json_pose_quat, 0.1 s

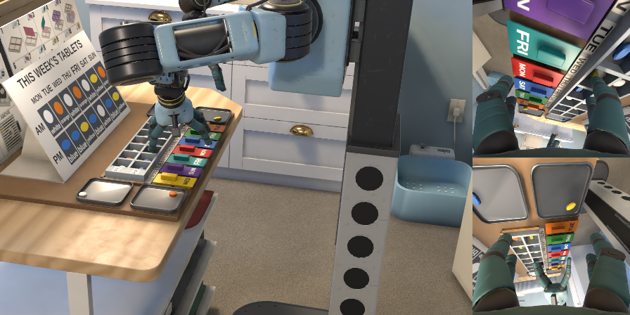R 344 -188 890, -13 44 -89, -99 -2 14, 112, tips 18 -66 131, 19 66 131, -19 66 131, -19 -66 131. L 329 10 833, 1 -45 -89, 95 29 -14, 112, tips 18 66 131, 19 -66 131, -19 -66 131, -19 66 131. Base. Camera -84 1421 1492, 17 -88 -43, -98 -21 3
{"right": {"position": [0.344, -0.188, 0.890], "rotation": [0.109, -0.682, 0.692, 0.208], "gripper": 0.112, "thumb": [0.018, -0.066, 0.131], "index": [0.019, 0.066, 0.131], "middle": [-0.019, 0.066, 0.131], "ring": [-0.019, -0.066, 0.131]}, "left": {"position": [0.329, 0.010, 0.833], "rotation": [0.139, 0.564, 0.792, -0.187], "gripper": 0.112, "thumb": [0.018, 0.066, 0.131], "index": [0.019, -0.066, 0.131], "middle": [-0.019, -0.066, 0.131], "ring": [-0.019, 0.066, 0.131]}, "base": [0.000, 0.000, 0.000]}

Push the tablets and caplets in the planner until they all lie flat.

{"right": {"rotation": [0.109, -0.683, 0.691, 0.208], "thumb": [0.019, -0.066, 0.132]}, "left": {"position": [0.323, 0.023, 0.833], "rotation": [0.119, 0.640, 0.732, -0.201], "thumb": [0.018, 0.066, 0.132]}}
